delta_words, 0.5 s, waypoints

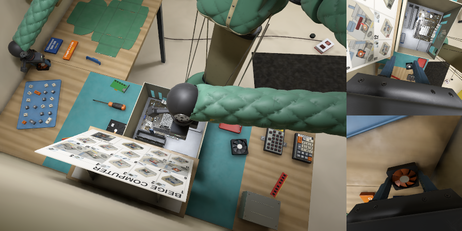R -811 1121 771, -1 98 21, -100 0 -3, 69. L 23 676 216, 0 100 0, 29 0 96, 46. Base. Camera 1138, -1 93 36, 100 1 0

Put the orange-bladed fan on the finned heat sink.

R right 72 up 51 near 35 tipnear 2 ccw 17 tipright 2 close 10 L right 1 away 1 B500500500
